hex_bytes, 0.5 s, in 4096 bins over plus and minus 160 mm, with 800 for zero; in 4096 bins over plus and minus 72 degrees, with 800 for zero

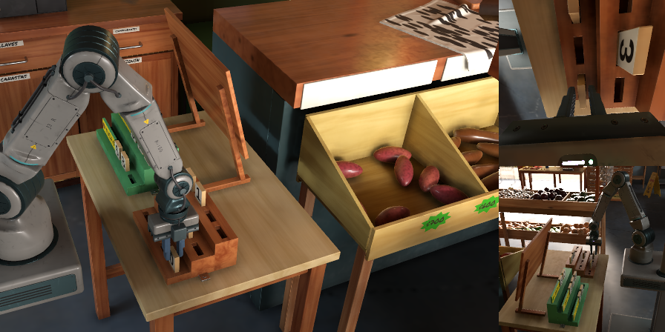R -111 1038 1062, 0 100 0, 89 1 45, 22. Base. Camera 1103, 4 58 81, 100 -7 0

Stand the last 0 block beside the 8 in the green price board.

803801805800800800FFF800800800
